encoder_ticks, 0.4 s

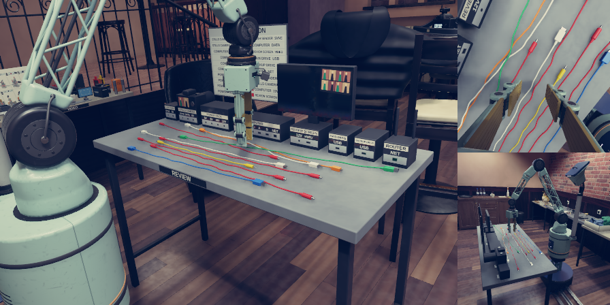R joints 13 26 124 4 30 52, 615 -123 82, 0 3 -100, -93 -38 -1, 56. Torso joints 17. Base. Camera -251 -874 466, 67 65 -36, 67 -74 -8
2194,2347,3461,2088,2388,2638,56,17,0,0,2048

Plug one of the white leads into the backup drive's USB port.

2287,2374,3422,2056,2394,2738,56,17,0,0,2048
